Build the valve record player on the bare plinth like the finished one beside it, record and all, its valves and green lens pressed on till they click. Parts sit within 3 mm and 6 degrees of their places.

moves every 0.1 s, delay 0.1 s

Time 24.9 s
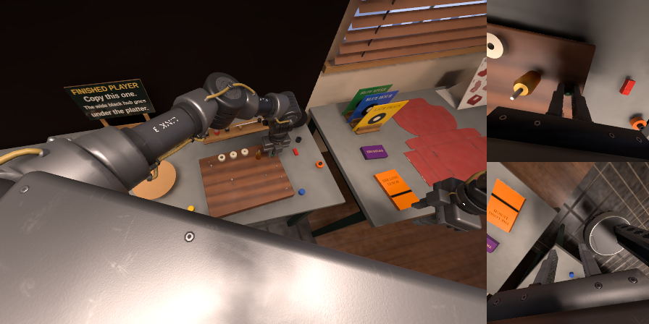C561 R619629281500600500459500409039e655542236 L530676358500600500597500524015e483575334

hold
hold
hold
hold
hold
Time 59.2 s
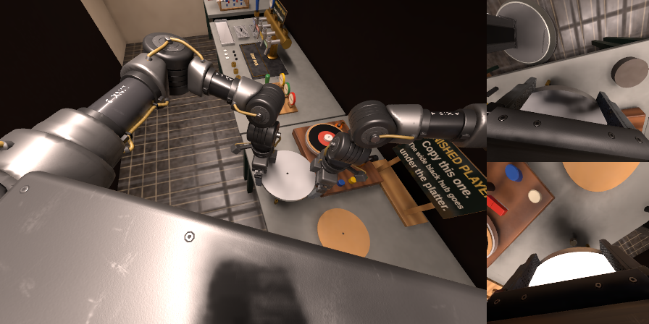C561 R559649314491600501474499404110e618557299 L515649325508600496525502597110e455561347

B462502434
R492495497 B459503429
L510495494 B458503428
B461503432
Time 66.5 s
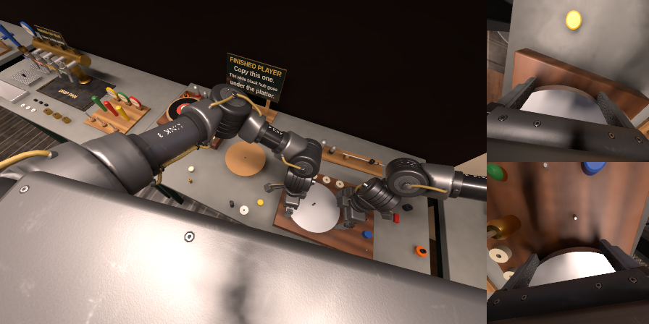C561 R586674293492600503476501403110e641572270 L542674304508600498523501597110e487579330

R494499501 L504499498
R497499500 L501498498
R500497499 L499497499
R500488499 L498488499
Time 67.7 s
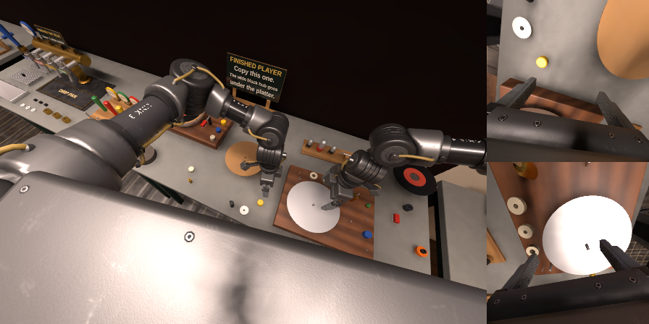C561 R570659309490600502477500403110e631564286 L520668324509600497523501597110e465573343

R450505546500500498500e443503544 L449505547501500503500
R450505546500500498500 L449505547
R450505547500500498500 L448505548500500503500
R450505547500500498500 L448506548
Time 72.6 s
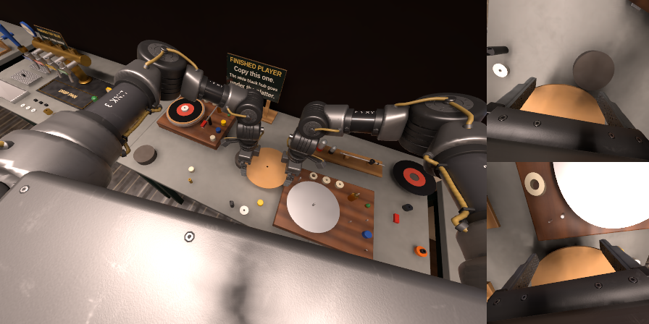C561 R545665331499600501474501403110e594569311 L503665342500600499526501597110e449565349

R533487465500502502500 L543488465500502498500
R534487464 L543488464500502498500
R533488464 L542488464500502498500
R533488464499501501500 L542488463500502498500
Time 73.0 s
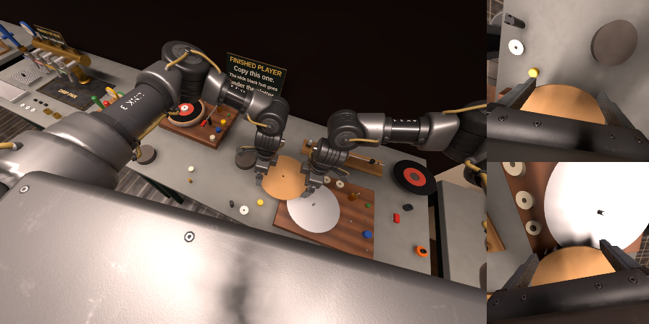C561 R559660317499600502472501404110e611566303 L518660329500600499528500596110e463565346

R533488464 L542488464499502498500
R533488465499501502500 L542488464500502498500
R534488465500501502500e539488464 L543488464500502498500
R533490465500501502500 L542490464500502498500
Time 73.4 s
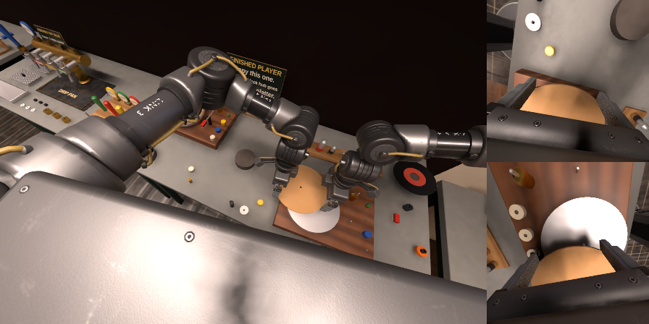C561 R573656303499600501470500405110e625563292 L532656316500600499530501595110e479564339

R527500470500501502500 L536499470
R519511477 L528511476
R509517488 L517517486500501498500e516510486
R501517496500500501500 L509518494
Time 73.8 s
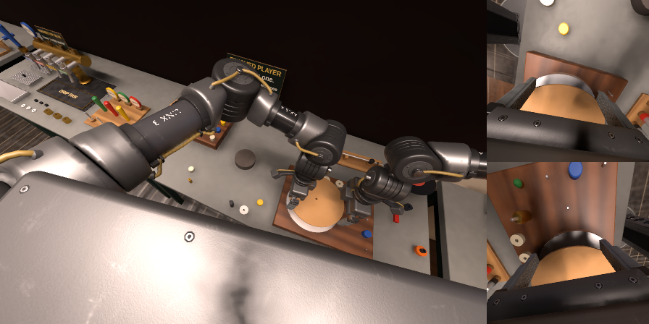C560 R584658293499600501469501405110e637562279 L543658306500600499531501595110e491565332

R496511501 L504511499
hold
hold
L504499497
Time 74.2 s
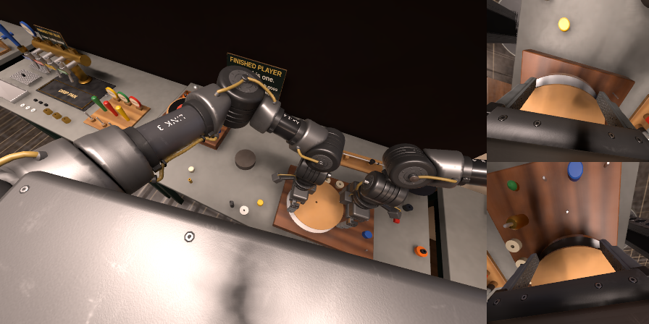C561 R585661292499600501468501405110e638566277 L544661305500600499532501595110e493568329

hold
hold
hold
R495502501 L503502498
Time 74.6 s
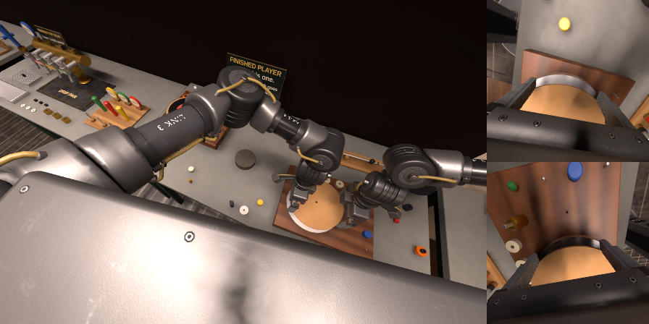C561 R584661292499600501468501405110e638566277 L544661305500600499532500595110e493568329

R495506501 L503505498
R495507500 L504507498
R496506501 L504506498
R496504501 L504505498
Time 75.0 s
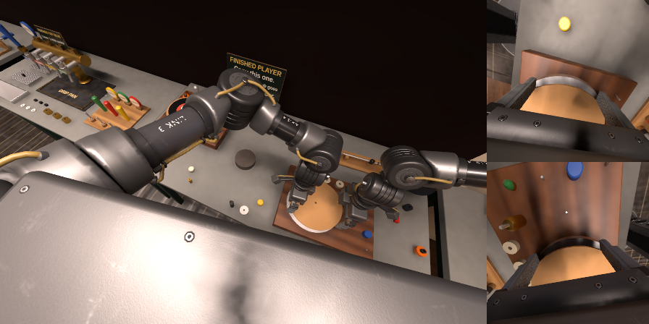C561 R584664292499600501468501405110e638567277 L544664305500600499532501595110e493569329

R496504501 L504504498
hold
hold
hold
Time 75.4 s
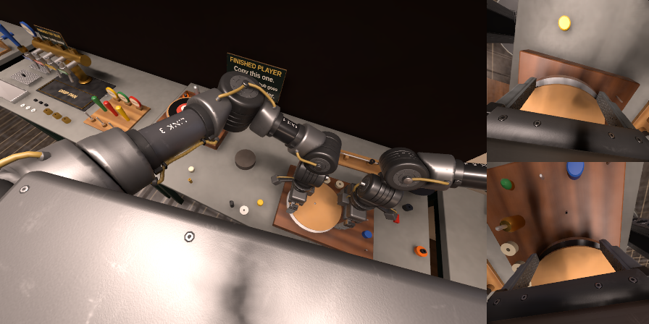C561 R584665292499600501468501405110e638568277 L544665305500600499532500595110e493571328

R496505501 L504506498
R495511501 L504511498
R495512501 L504512498
R496508502 L504507499
L504504498
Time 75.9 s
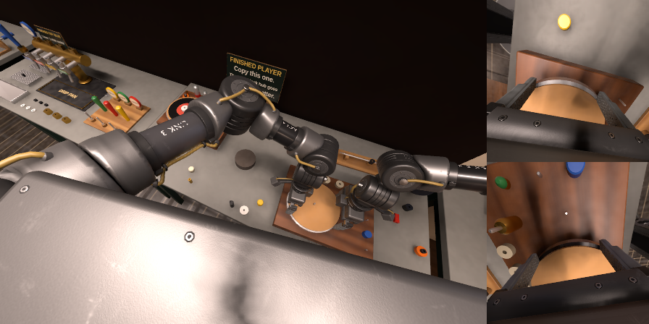C561 R584668292499600501468501405110e637571276 L544668305500600499532501595110e493573328

hold
hold
hold
R497499501 L502499498
R498499500 L501499499
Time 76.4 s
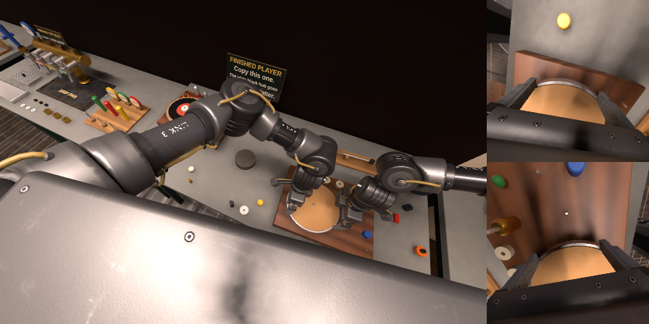C561 R584669292499600501468501405110e637572276 L544669305500600500532500595110e493574327

R500499500 L500499500
R501497499 L499497500
R501489499 L498488500
R499480500500499500460 L494479502
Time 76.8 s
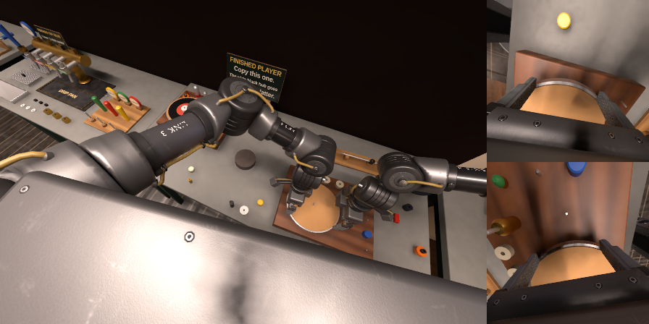C561 R585669292498600501469500405110e638571275 L543669305502600499532500595110e493573328

R487472503500497500460 L478474507500499500500
R472472506500493500460e482482531 L459477514500498500500e465482528
R453481510499489500460 L442481520499498500500e453482533
R441493513499485499468 L433484523499497500500e447474533
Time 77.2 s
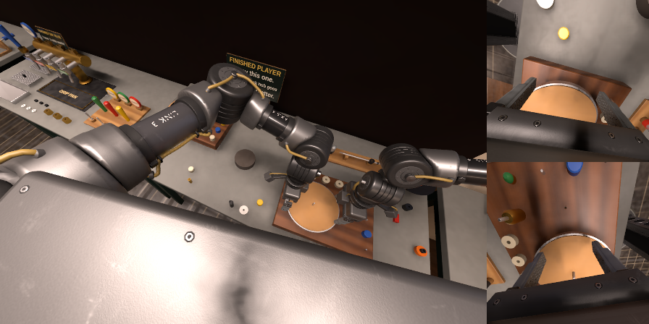C560 R580660293497600501472501404077e635566280 L536660308502600500531500595110e485568335

R433502513499484499500e436506558 L430485524499497501500e442474530
R433504513500483499500e430500554 L431485523500497501500e439477527
R435504512500484500500e429499546 L432485521500497501500e434483520
R435503513501483500500e430501537 L431485520500497501500e430483516
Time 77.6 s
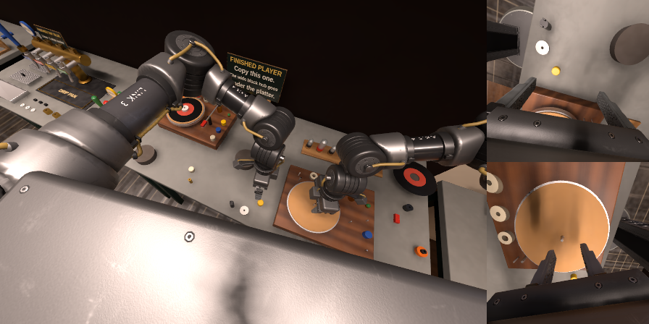C561 R557659297499600500493500400045e614566301 L511654316502600499527500596110e464559346

R435504513500484500500e432506528 L430485519500497501500e427483510
R435507513500483500500e433509521 L430484518500496501500e425482506
R440518512500484500500e438516513 L431483516500496501500e423482499
R447530510501485500500 L431483515500496501500e422483493
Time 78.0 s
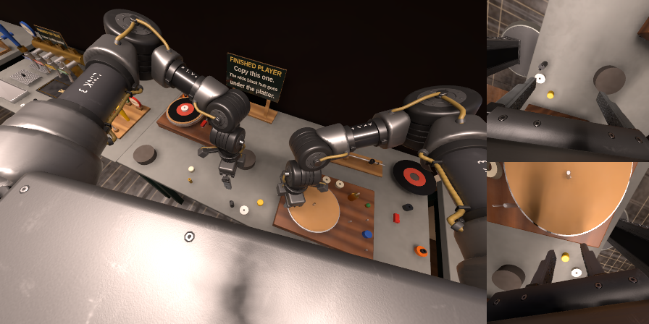C561 R532661303499600499515500401045e587567313 L484648324501600500523500597110e436552351

R463539507501490500500 L431483513500497501500e420483486
R478541504 L431483511499496501500e418484478
R492535502e492530491 L430481510500496501500e418483470
R498526500e499525492 L430482508500496501500e420486462
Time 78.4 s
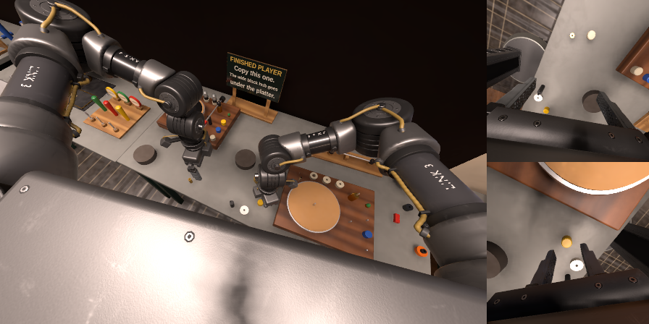C561 R516674306500600500529500404045e570577314 L458642330501600500518500598110e406546346

R501513500 L430481508500496501500e422488454
R501505500 L431481506500496501500e427491448
R501501500 L435482505500496501500e437494447
L444485504500497501500
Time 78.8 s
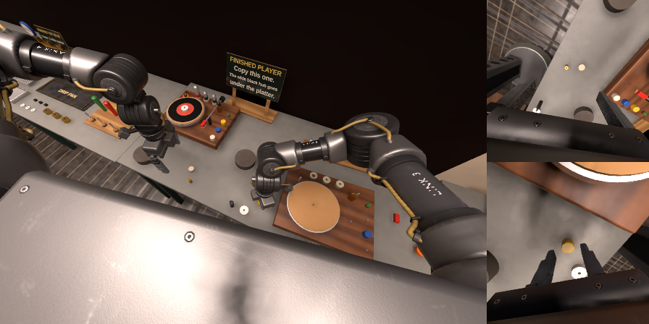C561 R515681306499600500529500404045e569583312 L431634333501600499513500599110e375541329

L458488503
L473492502500499501500
L487496502
L495498501
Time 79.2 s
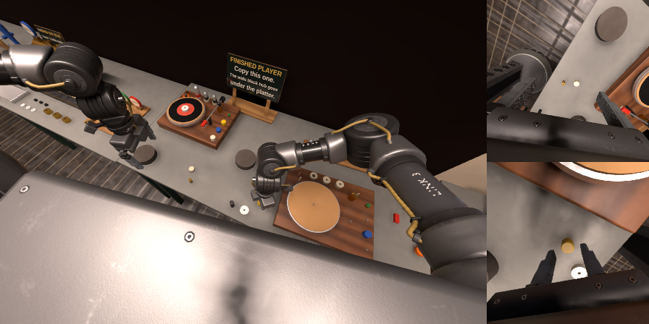C561 R515681306499600500529500404045e570584312 L413630334501600499510501600110e360541314

L499500500500499500500
hold
hold
hold
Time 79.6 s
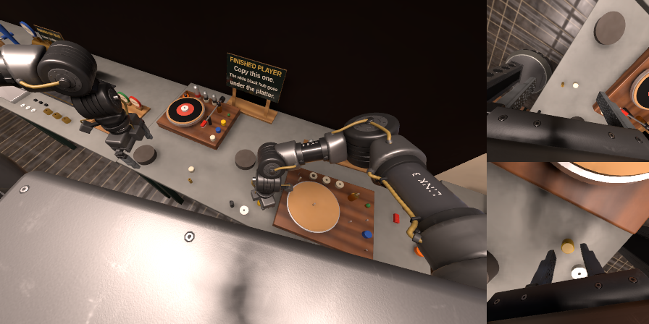C561 R515681306499600500529500404045e569584312 L411629334500600499509501600110e359542312

hold
R499500500
hold
hold
hold
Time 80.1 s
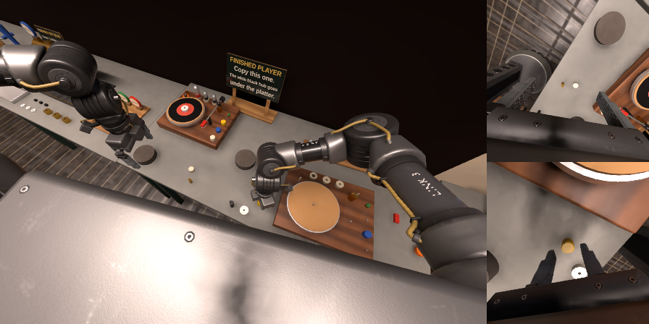C561 R515681306499600500529500404045e569584312 L412630334500600499509501600110e359542312

R500508500
R500515500
R501518500
R500514500
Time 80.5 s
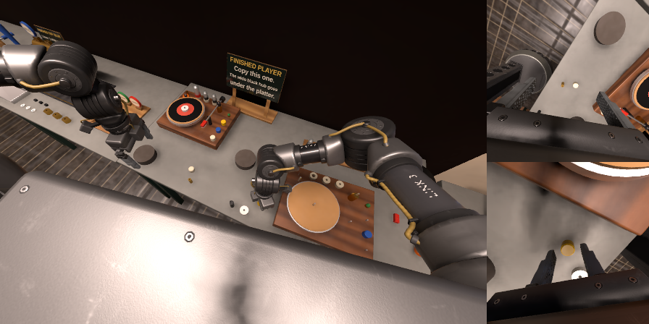C561 R515685306499600500529500404045e569585311 L412630334500600499509501600110e359542312

R500509500
R500505499500500500460
R500502500500500500460
R500502500500500500460
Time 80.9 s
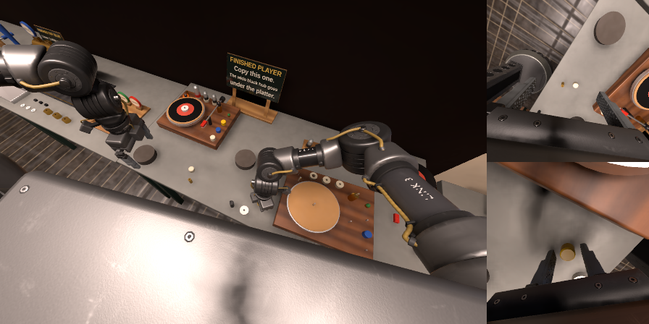C561 R515688306499600500529500404043e568588310 L412630334500600499509501600110e359542312

R500501500500500500465
hold
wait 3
R501489500
R503476500
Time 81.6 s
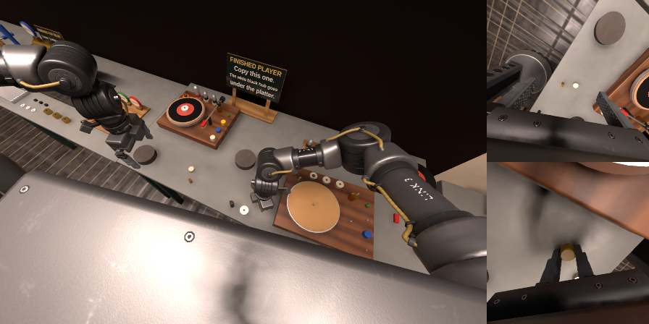C561 R515688306499600500529500404025e568588310 L412630334500600499509501600110e359542312

R508459499
R516449496
R531447493e532459509
R546452491e540450506
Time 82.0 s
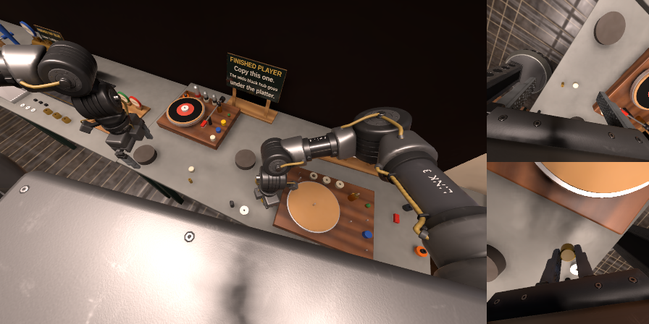C561 R519672305499600501529501404025e573580313 L412630334500600499509501600110e359542312

R560465488e553455498 L501499500
R568476486e564468487
R572487484e571482476
R572490485e574491466
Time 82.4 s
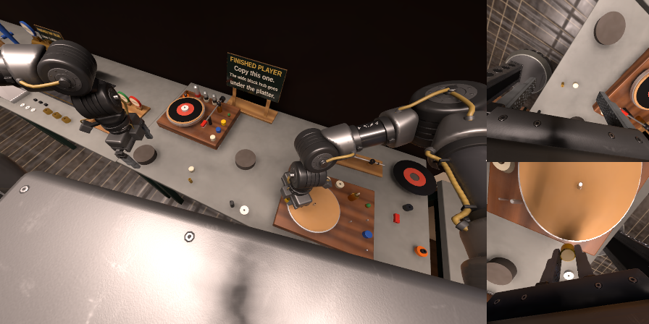C561 R542659301499600500529501404025e592564312 L412629334500600499509501600110e359542312

R573492485e577492457
R572493485e572491450
R573493485e568487443
R571493485e563487437
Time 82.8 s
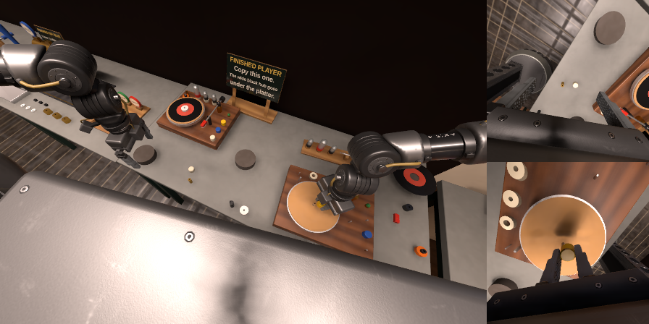C561 R569656295499600500529500404025e621560297 L412629334500600499509501600110e359542312

R571492485e558485431
R571494485e550486428
R571501486
R566512486
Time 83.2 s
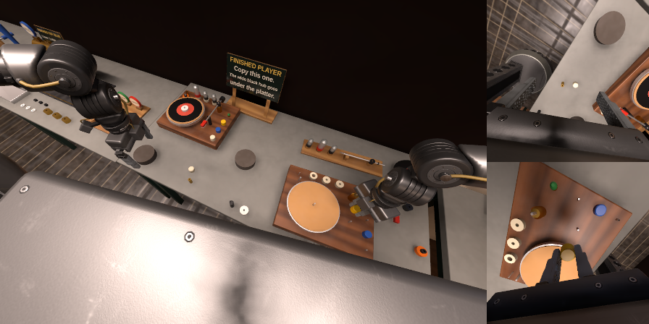C561 R596654290499600500529500404025e643555271 L412629334500600499509501600110e359542312

R552528490
R533540494
R516539497
R506529499
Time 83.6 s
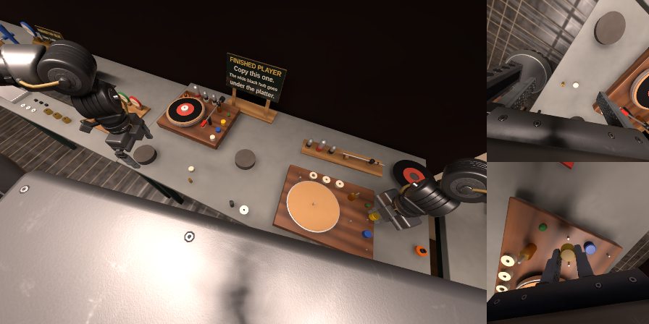C560 R614665286499600500529500404025e651558253 L411629334500600500509500600110e359542313

R500515501
R499506500
hold
hold
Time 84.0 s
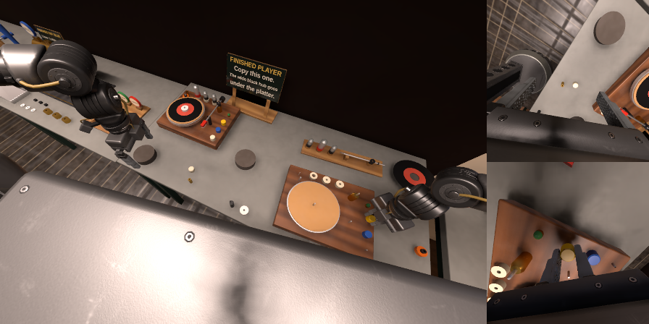C561 R615671286500600500529500404025e651562253 L412629334500600499509501600110e359542312

hold
R500500500
R500502500500500501500
R500504500e500498502
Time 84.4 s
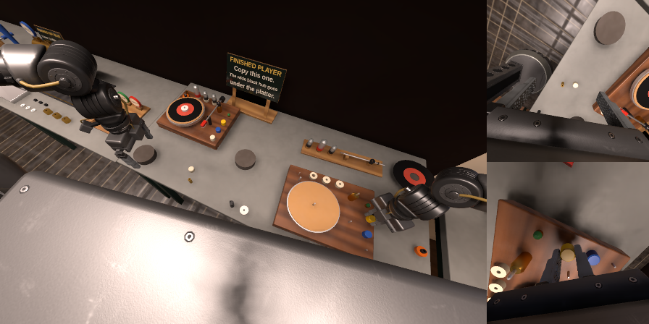C561 R615671286499600500529500404025e650562253 L412629334500600499509501600110e359542312

R500505499e499501502
R500505500e499501503
R500506500
R500505500
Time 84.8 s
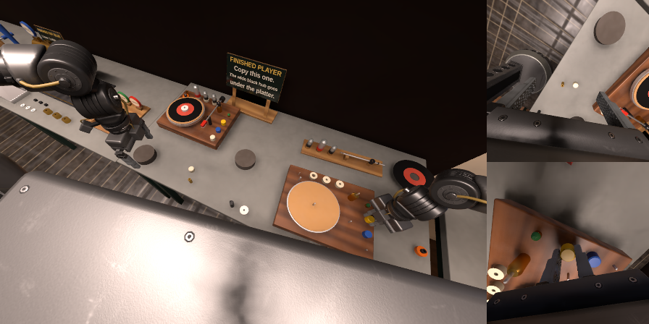C561 R615673286499600500529500404025e650563253 L412629334500600499509501600110e359542313

R500505500
R500505500
R500506500
hold
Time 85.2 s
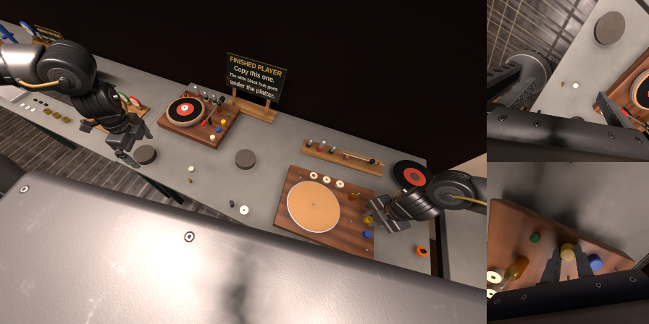C561 R615675286499600500529500404025e650564254 L412629334500600499509501600110e359542313

R500502500
hold
hold
R500501500500500500514 L510504497500501500460
R500499500 L523510494500501500460
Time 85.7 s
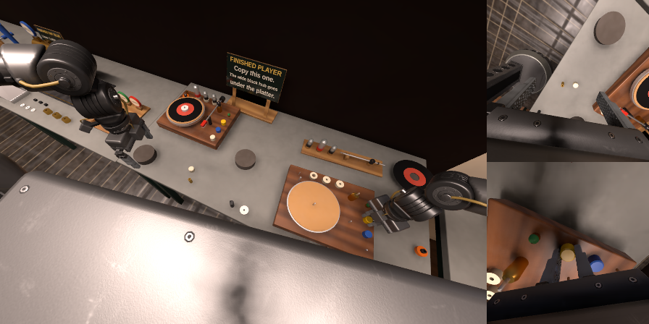C561 R615675286499600500529500404025e650564254 L412629334500600500509500600110e359542313

R500490500 L539518489500502500460
R501477500 L551523486500502500460e546503548
R502459499 L560527482500503500460e561508556
R503445497500499500500 L563529480500503500463e572515556
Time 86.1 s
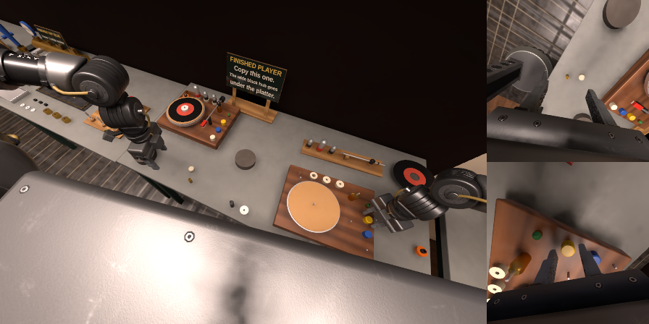C561 R615670285499600500529500404039e651562253 L427636330500600500511500599061e369543324

R504435495500497500500 L564530478500503500500e580523551
R506431492500493500500 L565531476500503500500
R507435490499488500500 L563531475500504499500
R508442490499485499500 L563531473500504499500
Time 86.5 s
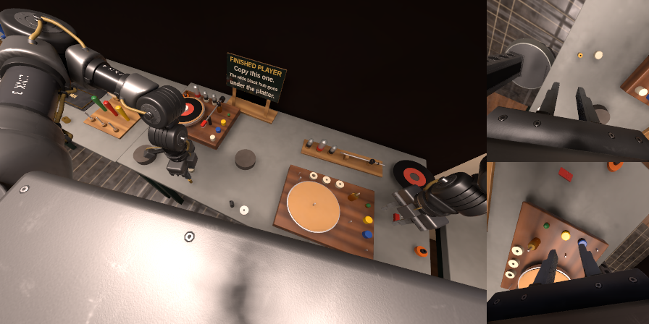C561 R617645284499600501534501406039e654550244 L452648321499600500515501599031e400550344

R507456491499486499500 L561532470500504499500
R505471493499490500500 L558532469500504500500e584536503
R503485496499494500500 L553531470500504500500e575533496
L546529473500504500500
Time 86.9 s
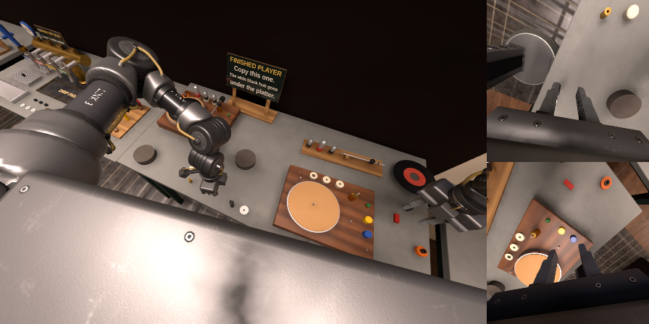C561 R619630281499600500549500413039e655544236 L475661310499600499521501598031e433565350

L530526482
L514522491
L502514498
hold
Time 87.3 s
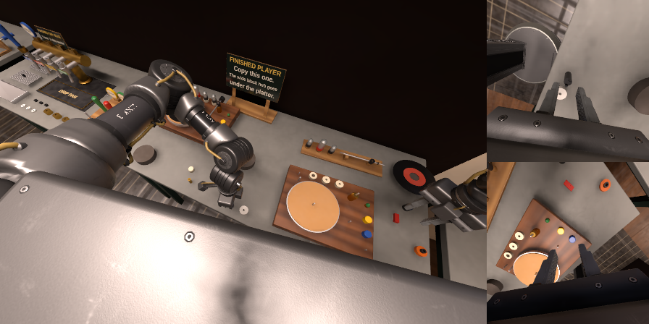C561 R619629280500600500550500414039e655543236 L485671304499600499523501597031e449575347

hold
L501499500
hold
hold
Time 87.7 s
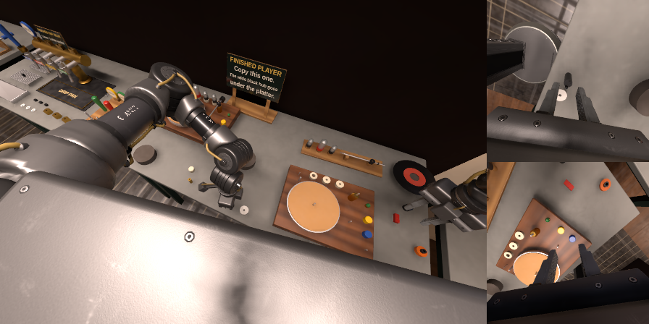C561 R620629280500600500550500414039e655543236 L485671304500600499523501597031e449577346

hold
L498500501
hold
L499500500
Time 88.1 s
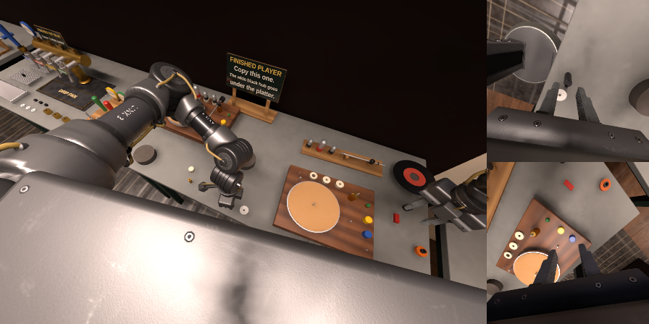C561 R620629280500600500550500414039e655543236 L485671304500600499523501597031e449577346

hold
hold
L500500500500507500500
L500500500500515500500
L500500500500525500500
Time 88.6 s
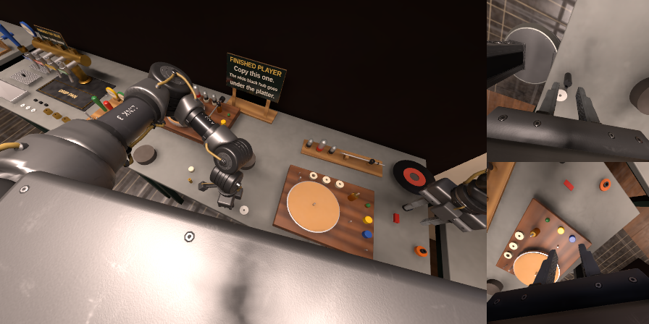C561 R620629280500600500550500414039e655543236 L485671304499600499528501596031e449577346

L500500500500530500500
L500502500500531500500
L500506500500526500500e502500500
L499512500500516500500
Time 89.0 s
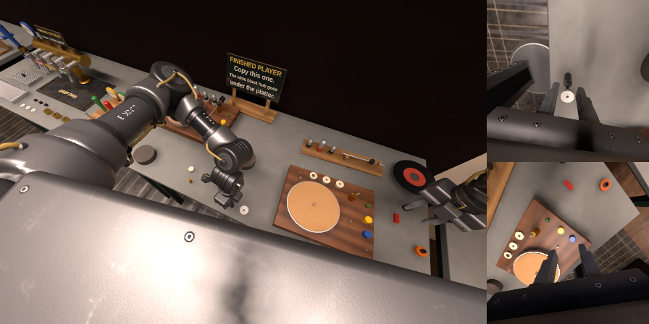C561 R620629280500600500550500414039e655543236 L485672304499600500562501579031e450576346

L499515500
L499513500
L500507500500500499468
L500503500
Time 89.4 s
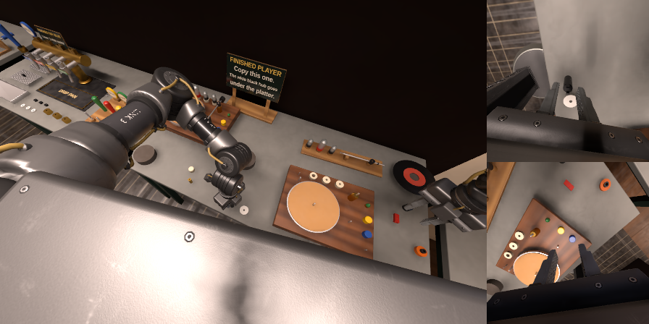C561 R620630280500600500550500414039e655543236 L485677304499600500569501572031e450579345

hold
hold
hold
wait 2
L500491502500499500500
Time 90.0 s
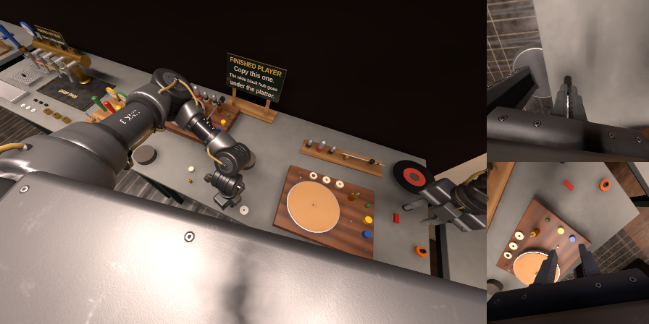C561 R620630280500600500550500414039e655543236 L485677304500600499569500572005e449580345

L499480506500498500500
L498469519500494500500
L495465534500490500500
L493461545500487501500
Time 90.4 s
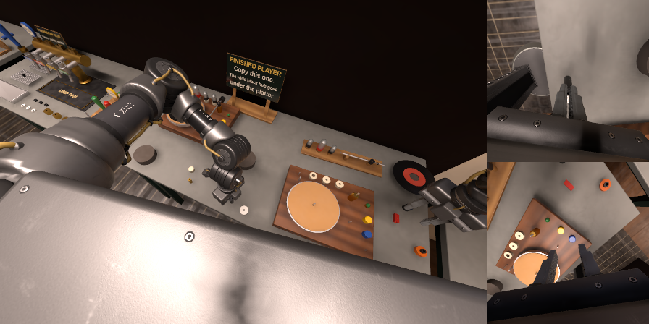C561 R620630280500600500550500414039e655543236 L484669308500600500565500576005e447574347

L493458551500486500500e470452509
L493456552500485500500
L493457552500485500500
L494460548500486500500
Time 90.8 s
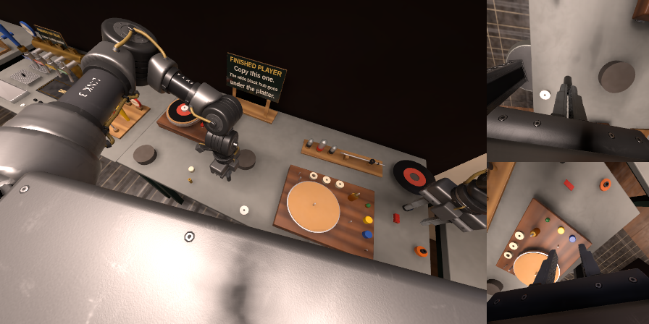C561 R620629280500600500550500414039e655543235 L482653327500600499550501587005e436557351

L495465542500488500500
L496475531500491500500
L497483521500494500500
L498492510
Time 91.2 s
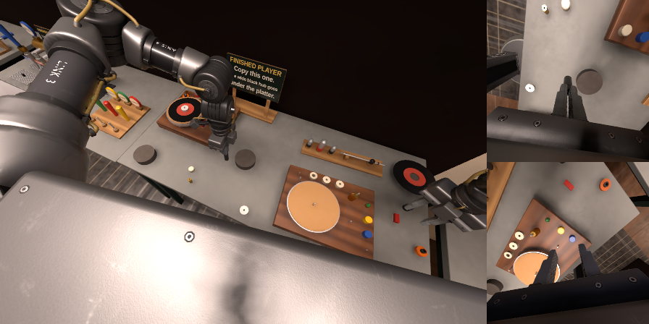C561 R620629280500600500550500414039e655543236 L480641342500600499537501593005e427545351

L499496504
hold
hold
B500500498
B500500492
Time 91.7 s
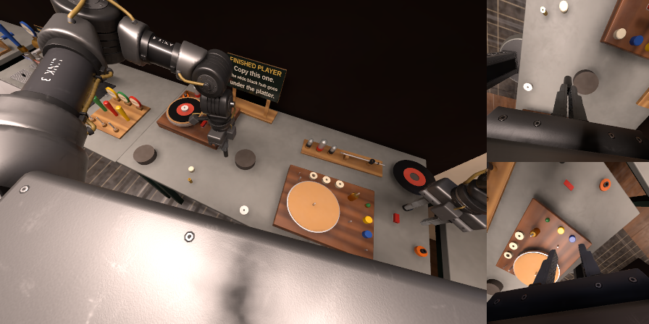C561 R620629280500600500550500414039e655543236 L480639344500600499535501594005e426543351

B500500482
B500500472
R501500498 L502500499 B500500463
B500500455
